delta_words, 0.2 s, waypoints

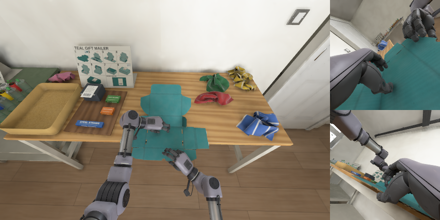R 9 691 227, -72 44 53, -27 -89 38, 45, tips 15 17 124, 23 77 125, 5 76 125, -11 40 66, -27 38 59. L -13 680 374, 41 90 17, -91 41 3, 44, tips 15 -17 123, 23 -77 125, 5 -76 125, -11 -40 66, -27 -38 60. Base. Head 0 52. Camera 1529, 0 79 62, 100 0 0

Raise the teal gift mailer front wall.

R up 23 away 6 tipright 1 open 1t500500500i500500499r500500501l500501501 L left 1 down 10 near 3 tipright 1 open 19t497520500i500500500m500500500r500499500l500500500
